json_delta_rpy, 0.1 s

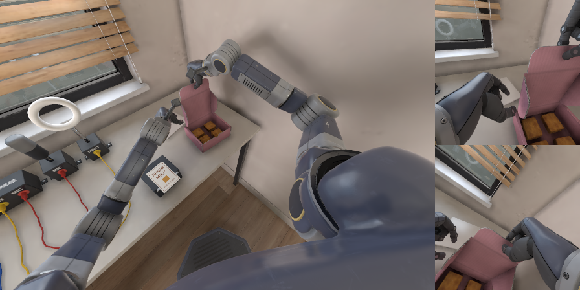R 666 -166 254, 30 9 -95, 91 27 31, 0, tips 15 41 122, 17 54 123, 6 44 72, -10 40 64, -21 39 57. L 626 -58 141, 34 -55 -76, -92 -37 -14, 17, tips 15 -24 124, 15 -69 126, 6 -44 74, -10 -40 66, -22 -39 60. Base. Camera 102 -30 606, 55 -23 -80, -39 -92 0

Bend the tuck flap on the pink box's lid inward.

{"right": {"thumb": {"thumb_x": 0.1, "thumb_y": 1.7, "thumb_z": -0.8}, "index": {"index_x": 0.9, "index_y": -0.8, "index_z": -0.1}, "middle": {"middle_x": 0.1, "middle_y": 0.2, "middle_z": -2.2}, "ring": {"ring_x": 0.0, "ring_y": 0.6, "ring_z": -1.8}, "little": {"little_x": 0.7, "little_y": 1.7, "little_z": -0.6}}, "left": {"position": {"x": 2.3, "y": -11.7, "z": 0.1}, "grip": 0.17, "thumb": {"thumb_x": -0.1, "thumb_y": -2.1, "thumb_z": 0.0}, "index": {"index_x": 0.2, "index_y": 1.8, "index_z": 0.7}}}
